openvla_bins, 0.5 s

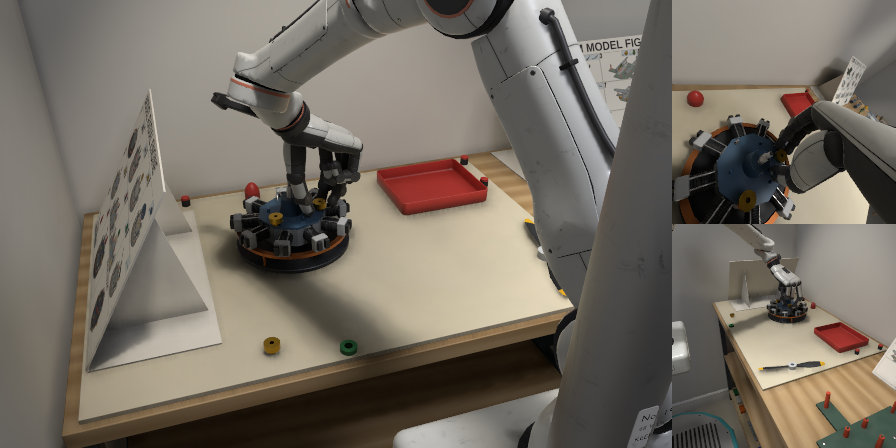R -33 -43 1097, 3 86 51, 62 -42 66, 31, tips 21 40 177, 33 93 178, 8 93 178, -14 57 89, -30 56 82. Base. Camera 628, -2 -86 -52

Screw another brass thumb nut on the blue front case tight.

129 127 128 126 41 75 58 128 128 128 128 128 128 129 128 128 128 128 130 128 128 129 128 128 128
